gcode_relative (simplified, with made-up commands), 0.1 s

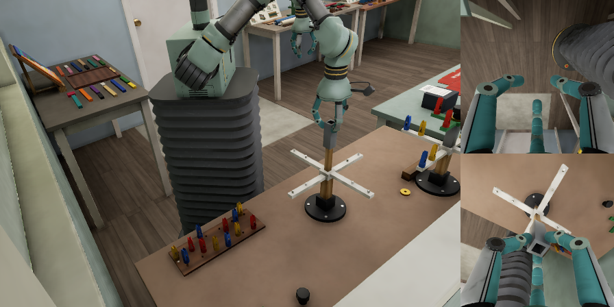R 464 -288 331, -1 -1 -100, -70 -72 1, 26, tips 0 -18 146, 19 12 146, -19 12 146. L 371 299 364, 0 0 -100, -25 -97 0, 50, tips 0 33 146, 28 -17 146, -29 -17 147. Base. Camera 385 -1178 829, -21 81 -55, 98 19 -10

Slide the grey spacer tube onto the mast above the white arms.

T1 G91 G1 X0.4 Y0.1 Z-13.3 A0.0 B0.0 C0.0 S10.8
T2 G91 G1 X0.0 Y0.0 Z0.0 A0.0 B0.0 C0.0 S50.0
